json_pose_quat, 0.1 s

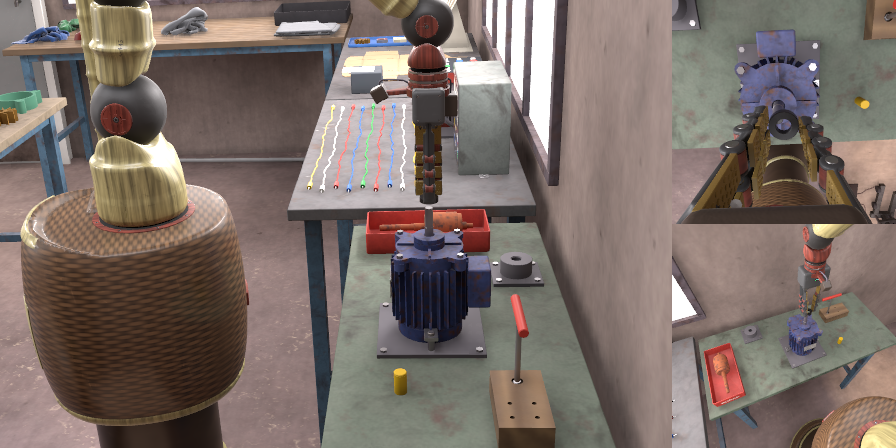R 521 -152 283, 0 0 -100, -26 -97 0, 30. Base. Camera 153 -1464 796, 14 91 -39, 98 -18 -5
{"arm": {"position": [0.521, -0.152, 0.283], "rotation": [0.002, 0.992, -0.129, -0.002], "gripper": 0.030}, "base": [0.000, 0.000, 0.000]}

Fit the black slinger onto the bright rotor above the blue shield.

{"arm": {"position": [0.523, -0.142, 0.281], "rotation": [-0.002, 0.992, -0.130, -0.001], "gripper": 0.001}}
